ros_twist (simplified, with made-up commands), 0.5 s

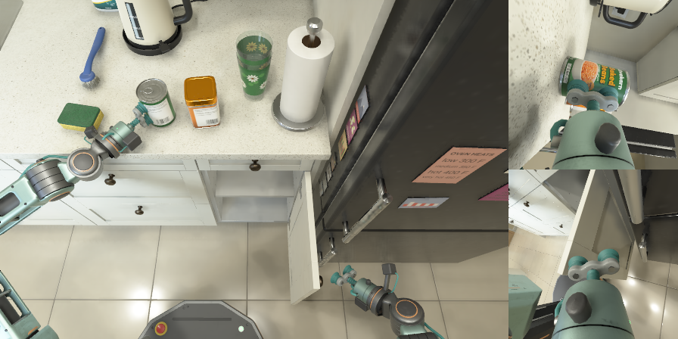R 303 -435 278, 60 57 -57, 45 -82 -35, 40. L 659 74 512, 79 -62 0, 0 0 100, 40. Camera 164 -201 1178, 45 0 -89, 0 -100 0

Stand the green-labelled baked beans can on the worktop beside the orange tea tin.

right_twist: {linear: {x: 0.062, y: 0.016, z: -0.046}, angular: {x: 0.08, y: -0.20, z: 0.23}}
right_gripper: {position: 0.040}
left_twist: {linear: {x: -0.098, y: 0.044, z: 0.010}, angular: {x: 0.08, y: 0.10, z: -0.01}}
left_gripper: {position: 0.040}
